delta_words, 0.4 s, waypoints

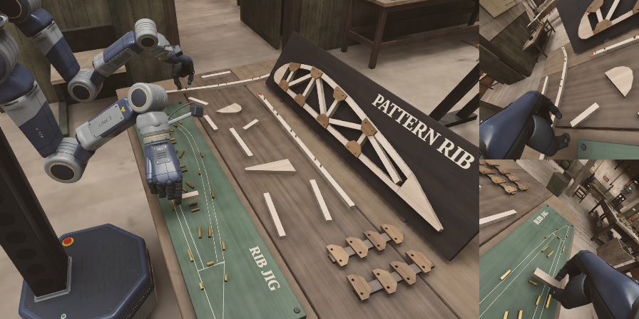R -164 595 608, -1 100 0, 31 0 -95, 1, tips 16 36 124, 16 59 125, 6 45 62, -10 43 56, -22 41 51. L -208 582 1170, 0 100 0, -63 0 -78, 17, tips 15 -24 124, 16 -69 125, 6 -44 74, -10 -40 66, -22 -39 60. Base. Camera 659, -1 62 78, 100 2 0

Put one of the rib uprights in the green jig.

R right 17 down 23 away 1 tipaway 0 close 1t502517494i502484494m500500500r500500500l500500500 L right 0 tipaway 0 close 1t500500500i500500500m500500499r500500500l500500500 B500500500
